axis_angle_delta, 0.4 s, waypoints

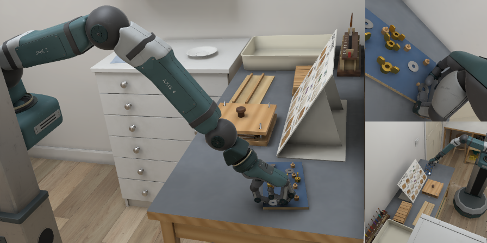R 118 -677 4, 1 0 -100, 5 -100 0, 8, tips 18 30 107, 18 62 108, 6 44 66. Base. Camera -787 -853 711, 82 36 -44, 34 -93 -12

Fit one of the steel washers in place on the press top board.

position: 2.0 0.7 3.6; rotation: 0.02 -0.02 1.00 1.5; gripper: 0.0; thumb: -0.1 0.3 -0.2; index: 0.1 -0.6 -0.2; middle: 0.0 0.1 -0.2
base: 0.0 0.0 0.0
